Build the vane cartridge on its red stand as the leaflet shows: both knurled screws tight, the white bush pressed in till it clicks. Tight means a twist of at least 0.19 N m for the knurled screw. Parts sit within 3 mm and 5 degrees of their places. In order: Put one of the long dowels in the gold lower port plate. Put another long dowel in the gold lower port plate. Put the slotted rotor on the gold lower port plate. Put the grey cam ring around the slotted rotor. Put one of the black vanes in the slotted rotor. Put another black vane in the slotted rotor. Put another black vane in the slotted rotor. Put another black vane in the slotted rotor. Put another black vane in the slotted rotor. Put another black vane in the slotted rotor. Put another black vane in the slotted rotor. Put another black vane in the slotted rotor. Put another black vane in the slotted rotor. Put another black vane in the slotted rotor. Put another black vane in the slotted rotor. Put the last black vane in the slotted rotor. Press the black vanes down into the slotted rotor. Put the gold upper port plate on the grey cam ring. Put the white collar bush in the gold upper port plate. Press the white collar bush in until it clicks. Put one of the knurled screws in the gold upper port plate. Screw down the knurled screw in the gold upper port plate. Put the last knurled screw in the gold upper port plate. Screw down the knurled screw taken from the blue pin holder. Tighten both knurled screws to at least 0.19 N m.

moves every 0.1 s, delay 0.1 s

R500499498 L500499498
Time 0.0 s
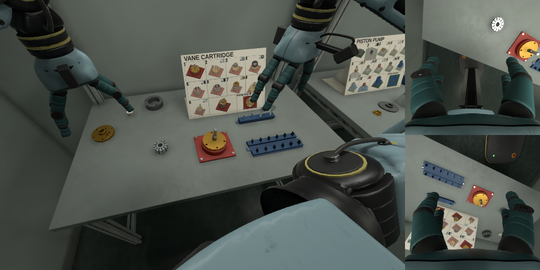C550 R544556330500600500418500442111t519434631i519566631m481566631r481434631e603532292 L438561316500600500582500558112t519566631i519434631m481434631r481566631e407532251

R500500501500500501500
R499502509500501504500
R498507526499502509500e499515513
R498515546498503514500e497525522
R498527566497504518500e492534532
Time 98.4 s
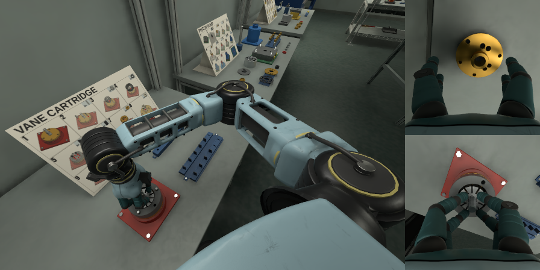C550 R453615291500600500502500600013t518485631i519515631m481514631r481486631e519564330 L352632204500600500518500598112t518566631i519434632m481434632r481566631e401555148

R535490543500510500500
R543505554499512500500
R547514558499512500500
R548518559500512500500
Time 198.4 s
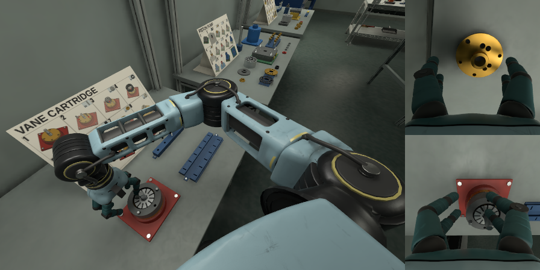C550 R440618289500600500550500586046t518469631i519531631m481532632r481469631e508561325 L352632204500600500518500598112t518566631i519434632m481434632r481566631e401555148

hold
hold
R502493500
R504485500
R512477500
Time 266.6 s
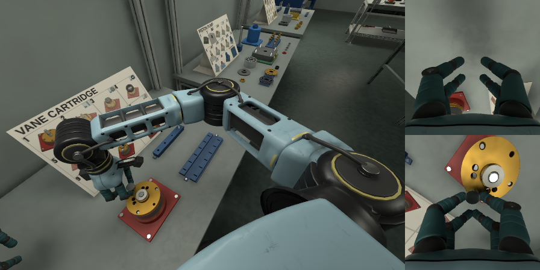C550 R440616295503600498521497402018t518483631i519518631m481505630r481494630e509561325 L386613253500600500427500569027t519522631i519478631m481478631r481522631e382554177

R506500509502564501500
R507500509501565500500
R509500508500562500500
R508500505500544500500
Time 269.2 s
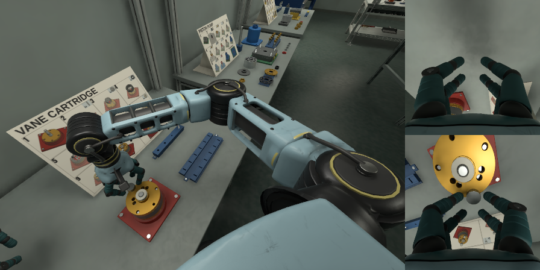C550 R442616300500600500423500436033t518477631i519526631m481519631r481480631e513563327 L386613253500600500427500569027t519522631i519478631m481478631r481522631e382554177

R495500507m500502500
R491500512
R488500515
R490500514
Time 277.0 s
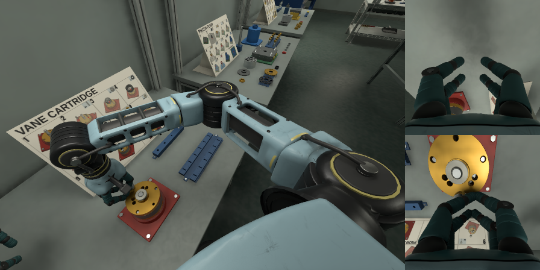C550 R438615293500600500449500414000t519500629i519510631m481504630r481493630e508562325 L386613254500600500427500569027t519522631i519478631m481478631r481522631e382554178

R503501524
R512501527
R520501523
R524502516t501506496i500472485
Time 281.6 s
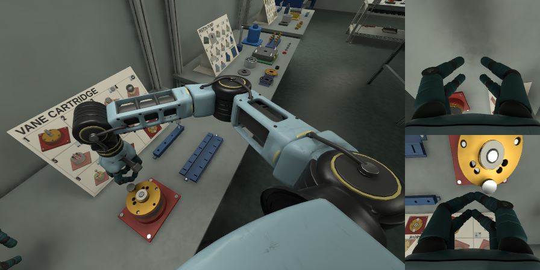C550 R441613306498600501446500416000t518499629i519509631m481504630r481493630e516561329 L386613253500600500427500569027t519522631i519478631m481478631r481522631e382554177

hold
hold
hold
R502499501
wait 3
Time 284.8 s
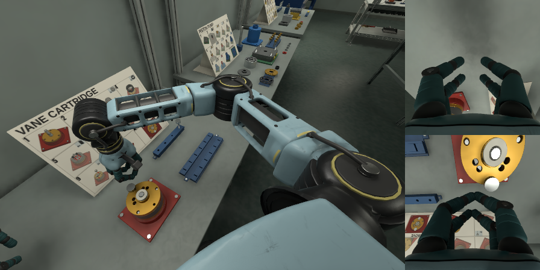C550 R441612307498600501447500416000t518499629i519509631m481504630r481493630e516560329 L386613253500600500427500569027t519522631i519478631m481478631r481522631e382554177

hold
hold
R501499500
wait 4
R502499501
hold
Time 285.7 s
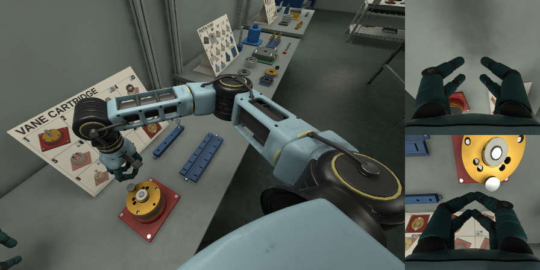C550 R442612308498600501447500416000t518499629i519509631m481504630r481493630e516560329 L386613253500600500427500569027t519522631i519478631m481478631r481522631e382554177

hold
R501499500
R501499500
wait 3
R502499501
hold
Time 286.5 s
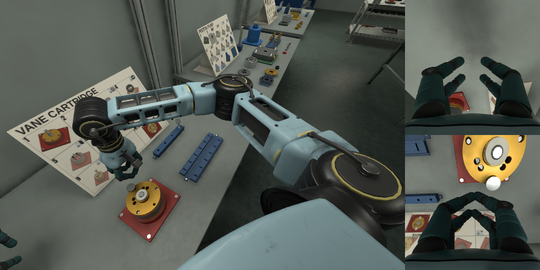C550 R442612308498600501446500416000t518499629i519509631m481504630r481493630e516560329 L386613253500600500427500569027t519522631i519478631m481478631r481522631e382554177

hold
R501499500
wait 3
R502499501
hold
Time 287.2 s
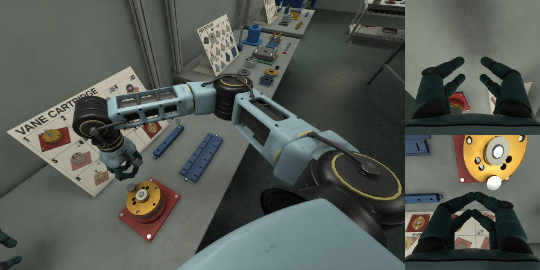C550 R442612308498600501446500416000t518499629i519509631m481504630r481493630e516560329 L386613253500600500427500569027t519522631i519478631m481478631r481522631e382554177

hold
R501499500
hold
hold
R501499500499499499500
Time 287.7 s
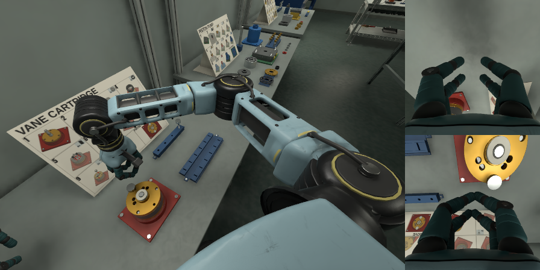C550 R442611309498600501446500416000t518499629i519509631m481504630r481493630e517560329 L386613253500600500427500569027t519522631i519478631m481478631r481522631e382554177

R501498500
R501497500499498498500
R501497500499498498500
hold
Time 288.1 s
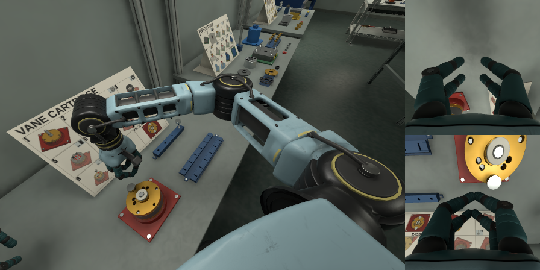C550 R442611309499600500448500415000t518499629i519509631m481504630r481493630e516560329 L386613253500600500427500569027t519522631i519478631m481478631r481522631e382554177

hold
hold
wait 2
R503495503500494500500t500510495i500480489m500482489r500519490
R506491508500488500500t500498499i500493495m500496496r500505496
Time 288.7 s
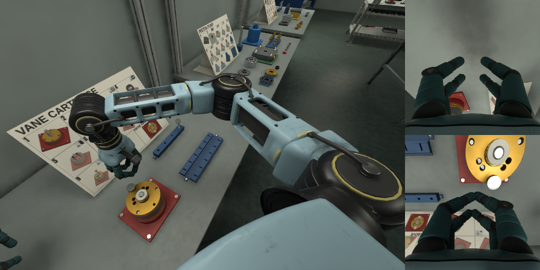C550 R442611309500600500449500414000t518499629i519509631m481504630r481493630e515560329 L386613253500600500427500569027t519522631i519478631m481478631r481522631e382554177

R510492518500480500500t500484501i500508499m500513500r500490500
R515497528500472501500t500479502i500514500m500518501r500484501
R519503539500464501500
R522506546500458500500i500509501
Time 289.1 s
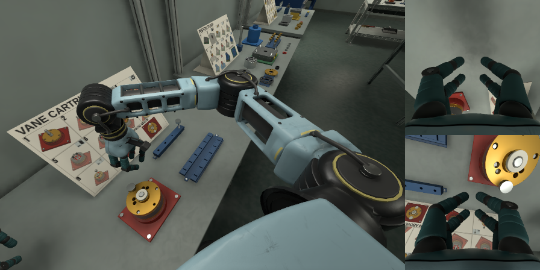C550 R445609315500600499472499404017t518483631i519516631m481515631r481484630e519558331 L386613254500600500427500569027t519522631i519478631m481478631r481522631e382554177

R524507551500454500500
R525508552501453500500m500502500
R525508553501452500500
R525508553501452500500
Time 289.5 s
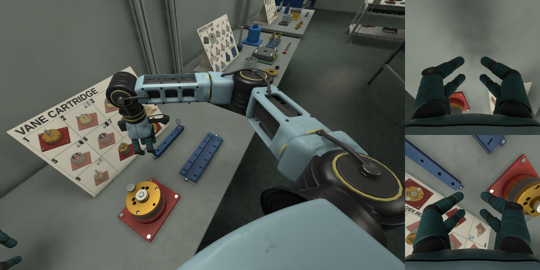C550 R452611332500600499524499403028t518477631i519522631m481522631r481478631e528559333 L386613253500600500427500569027t519522631i519478631m481478631r481522631e382554177

R525507553500451500500
R525507552500451500500
R525508552500451501500
R525508552501452501500
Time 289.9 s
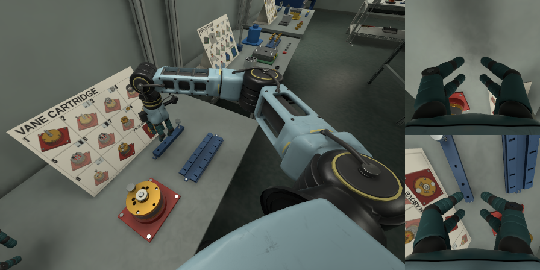C550 R460614350500600499572499431028t518477631i519522631m481522631r481478631e535559334 L386613253500600500427500569027t519522631i519478631m481478631r481522631e382554177

R525508552501453501500
R524509549501454501500
R519516539501460500500
R513523527501469500500
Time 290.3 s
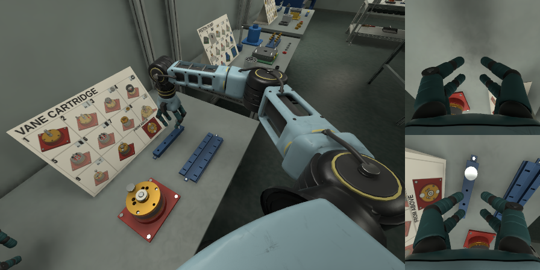C550 R468617367500600498598500479028t518477631i519522631m481522631r481478631e537559335 L386613253500600500427500569027t519522631i519478631m481478631r481522631e382554177

R507526514501481500500
R503523505
R501515501
hold
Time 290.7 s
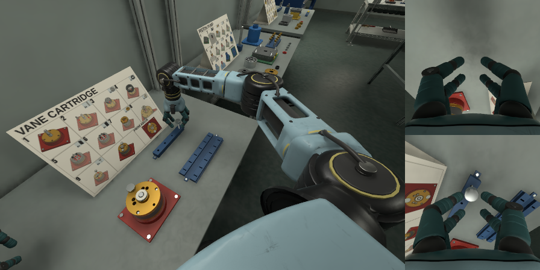C550 R471625373501600499600499501028t518477631i519522631m481522631r481478631e536562334 L386613253500600500427500569027t519522631i519478631m481478631r481522631e382554177

hold
hold
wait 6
R500499498
hold
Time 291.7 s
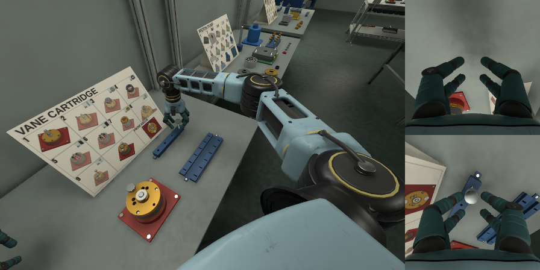C550 R471627373501600499600499501028t518477631i519522631m481522631r481478631e536563334 L386613253500600500427500569027t519522631i519478631m481478631r481522631e382554177

hold
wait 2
Rt500505500i500495500m500494500r500505500
hold
Rt500505500i500495500r500505500
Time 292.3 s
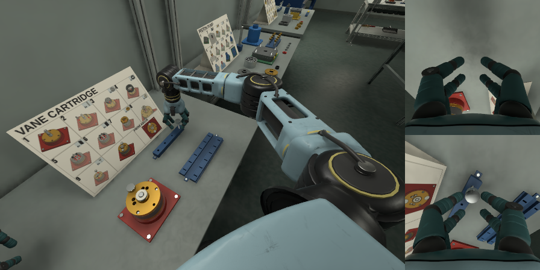C550 R471627373501600499600499501027t518478631i519522631m481522631r481478631e536563334 L386613253500600500427500569027t519522631i519478631m481478631r481522631e382554177

Rt500501500i500499500m500494500r500505500
Rm500494500r500505500
Rr500505500
Rm500494500r500505500
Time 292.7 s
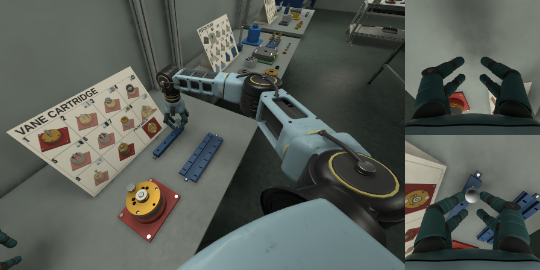C550 R471627373501600499600499501022t518481632i519520632m481515631r481484631e536563334 L386613253500600500427500569027t519522631i519478631m481478631r481522631e382554177

Rm500494500r500505500
Rm500494500r500505500
Rm500494500r500505500
Rr500505500
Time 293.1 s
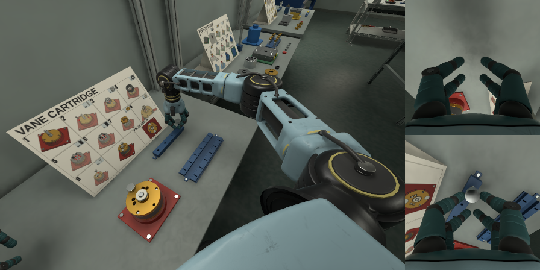C550 R471627373501600499600499501023t518481632i519520632m481508631r481490631e536563334 L386613253500600500427500569027t519522631i519478631m481478631r481522631e382554177

Rt500502499i500497499m500498499r500501499
Rt500506498i500491497m500493496r500506497
Rt500507497i500489496m500491495r500509495
Rt500507498
Ri500489497m500492496
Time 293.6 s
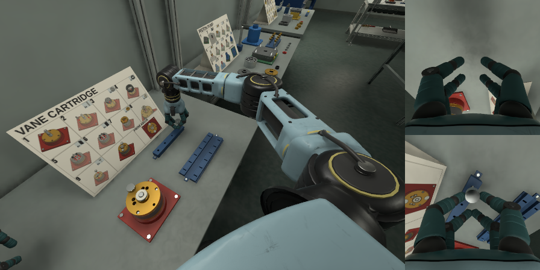C550 R471627373501600499600499501020t518482631i519519631m481505631r481492631e536563334 L386613253500600500427500569027t519522631i519478631m481478631r481522631e382554177

hold
Rt500507498i500489496m500491495r500509496
Ri500488496
hold
Rm500490496r500510496
Rt500508497m500490495r500510495
Ri500487495
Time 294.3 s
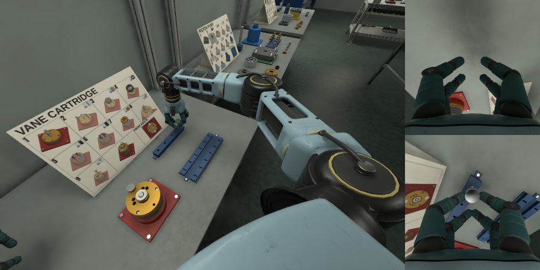C550 R471627373501600499600499501020t518482631i519518631m481505630r481493630e536563334 L386613253500600500427500569027t519522631i519478631m481478631r481522631e382554177

Rr500511495
Rm500489494
R501495499i500486495
R501486499
R501474496500496500500
R501462491500490500500
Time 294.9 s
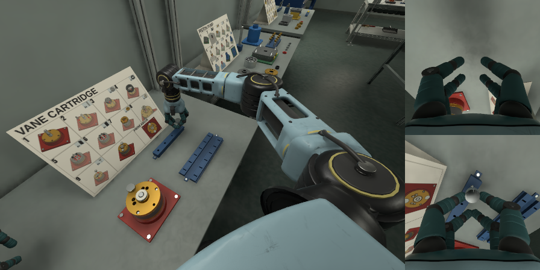C550 R471625372501600499600499500019t518482631i519518631m481504630r481493630e536562334 L386613253500600500427500569027t519522631i519478631m481478631r481522631e382554177

R501458476500481500500
R500462455500471501500t500509497i500485494m500487494r500513494
R500470437500463500500t500510497i500483494m500486493r500514493
R500476426500459500500
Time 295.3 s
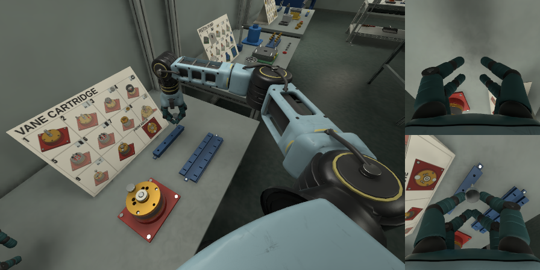C550 R470613366500600500598500519019t518482631i519518631m481504630r481493630e541557335 L386613253500600500427500569027t519522631i519478631m481478631r481522631e382554177

R500478423499457499500
R499478422499457500500t500511496e505490501
R500478421498457499500
R500478421498457499500
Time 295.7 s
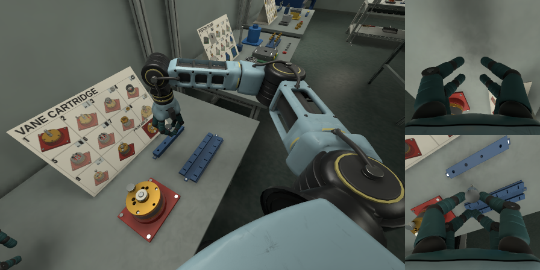C550 R470605341500600501578499562019t518482631i519518631m481504630r481493630e546555335 L386613253500600500427500569027t519522631i519478631m481478631r481522631e382554177

R500480421498457499500
R500481421499457500500
R500485420499457500500
R500490421499458500500
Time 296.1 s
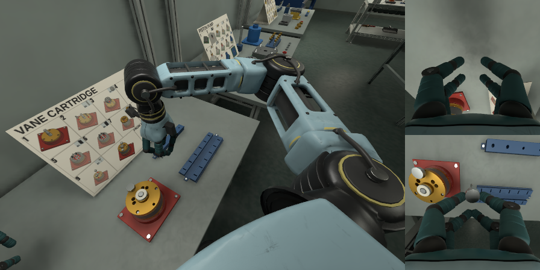C550 R469598319500600501545499589019t518483630i519518631m481504630r481493630e542551335 L386613253500600500427500569027t519522631i519478631m481478631r481522631e382554177

R500499429499461499500
R500510441498466499500
R501518459498475499500
R501522477498485500500
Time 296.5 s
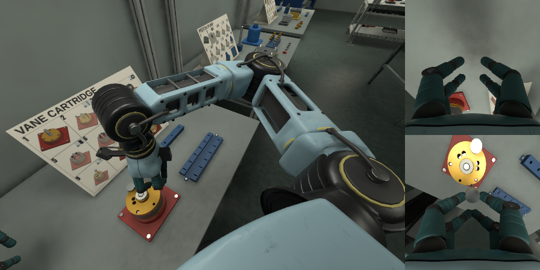C550 R468596291500600501494499600019t518483630i519518631m481504630r481493630e530551334 L386613254500600500427500569027t519522631i519478631m481478631r481522631e382554177

R502518490
R502511497
hold
hold
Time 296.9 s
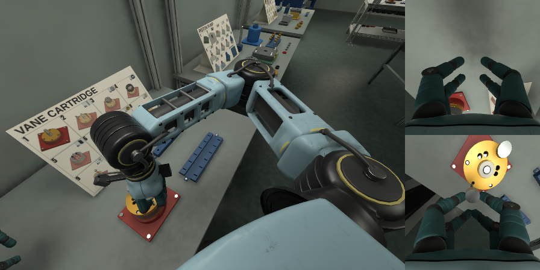C550 R468602285500600500481500598019t518483630i519518631m481504630r481493630e527554333 L386613254500600500427500569027t519522631i519478631m481478631r481522631e382554177

hold
hold
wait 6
R499499502t500510497i500482493
R497499503501500501500
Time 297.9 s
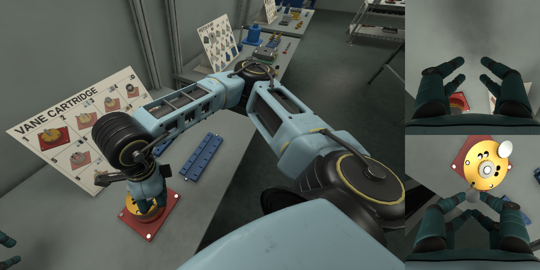C550 R468603286500600500481501598019t518483630i519518631m481504630r481493630e527554334 L386613253500600500427500569027t519522631i519478631m481478631r481522631e382554177

R497499503
hold
hold
hold
hold
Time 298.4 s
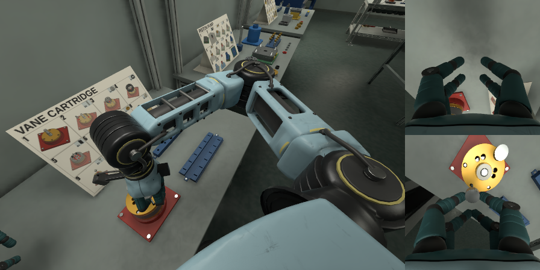C550 R467603286500600500481500598019t518482631i519518631m481504630r481493630e527554333 L386613253500600500427500569027t519522631i519478631m481478631r481522631e382554177

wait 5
R502499499
R503499498501500500500
R503500498
hold
R502502499
